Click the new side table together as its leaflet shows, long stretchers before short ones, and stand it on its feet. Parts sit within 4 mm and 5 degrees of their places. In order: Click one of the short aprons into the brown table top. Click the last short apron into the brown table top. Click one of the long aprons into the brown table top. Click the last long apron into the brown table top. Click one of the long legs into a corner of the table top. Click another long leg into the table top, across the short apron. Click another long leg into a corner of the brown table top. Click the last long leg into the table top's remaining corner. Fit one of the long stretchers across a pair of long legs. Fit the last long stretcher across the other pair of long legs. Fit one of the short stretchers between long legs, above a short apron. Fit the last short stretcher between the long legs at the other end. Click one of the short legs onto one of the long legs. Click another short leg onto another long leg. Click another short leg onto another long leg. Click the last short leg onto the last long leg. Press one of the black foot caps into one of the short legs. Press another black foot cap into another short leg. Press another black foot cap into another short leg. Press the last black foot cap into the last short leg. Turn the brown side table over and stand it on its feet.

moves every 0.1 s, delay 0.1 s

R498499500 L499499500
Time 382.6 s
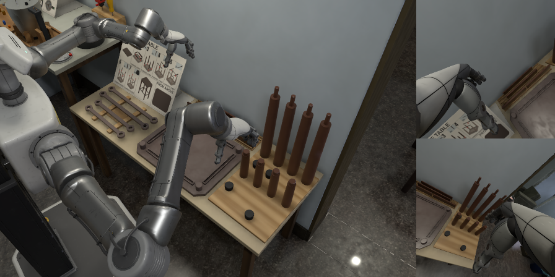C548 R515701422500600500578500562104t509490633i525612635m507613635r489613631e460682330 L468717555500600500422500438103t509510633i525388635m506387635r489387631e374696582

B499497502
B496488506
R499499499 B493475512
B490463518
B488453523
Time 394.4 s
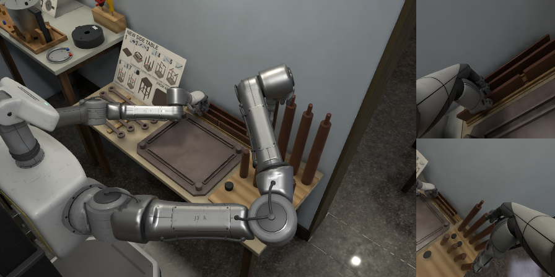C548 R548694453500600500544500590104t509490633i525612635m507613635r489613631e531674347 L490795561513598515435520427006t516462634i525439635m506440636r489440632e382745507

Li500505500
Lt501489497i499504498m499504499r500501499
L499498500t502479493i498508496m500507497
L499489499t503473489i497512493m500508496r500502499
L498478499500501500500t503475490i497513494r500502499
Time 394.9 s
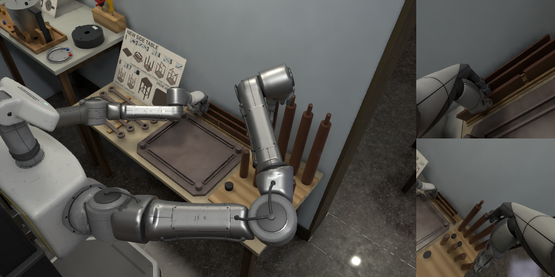C548 R548694453500600500544500590104t509490633i525612635m507613635r489613631e531674347 L490795561513598515435520426003t517461634i525442635m506441635r489440631e382745507

L493467494500508501500t502476490r500503499e486485517
L487463489500515502500t502477491i497514494r500502499e475480523
L481471485501522503500t502477491m499508497e469480523
L479482482501526504500t502477491e467480520
L477490482500528505500t502477491r500501500
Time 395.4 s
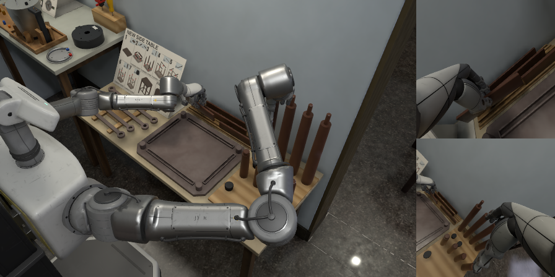C548 R548694453500600500544500590104t509490633i525612635m507613635r489613631e531674347 L486780557513598514422519441002t517460634i524441635m507442635r489441630e372738516

L476492482500528504500t502477491
L474494484500528504500t502477491
L473496485500528504500t502477491m500508496
L473497486500527504500t502477491
L473498486500527504500t502477491
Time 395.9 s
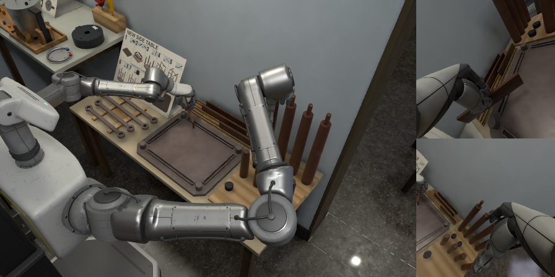C548 R548694453500600500544500590104t509490633i525612635m507613635r489613631e531674347 L473777548511599510402513487002t517460634i524441635m506442635r489441631e356725525

L472500486500528505500t502477491
L472500486500528505500t501477491r500502499
L472499487500528505500t501477491
L472499486500528505500t501477491
L474499487500526504500t501477491r500501500
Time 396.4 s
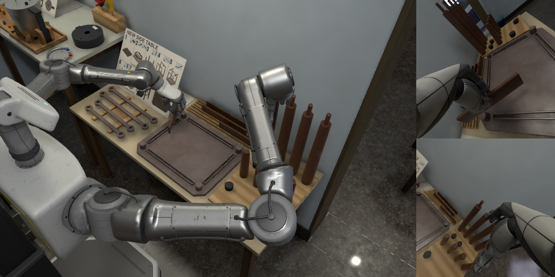C548 R548694453500600500544500590104t509490633i525612635m507613635r489613631e531674347 L459777541508599508407505536002t517460634i524441635m507442635r489441630e348714529

L477500488499523504500t501477491
L481500491499519504500t501477491
L486502493500514503500t501477491r500502499
L491503496500508502500t501477491
L495505498500504501500t501477491
